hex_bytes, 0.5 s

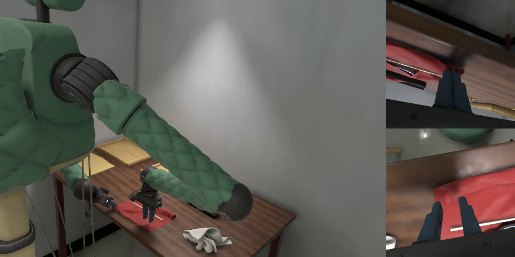R -117 905 1233, 0 100 0, -79 0 61, 26. L -297 925 1342, 48 68 55, -80 10 59, 2. Base. Camera 957, 3 35 94, 100 -9 0

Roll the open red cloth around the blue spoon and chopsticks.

8247EC82B7FC80C8C4C32800800800800800800F8F800800800
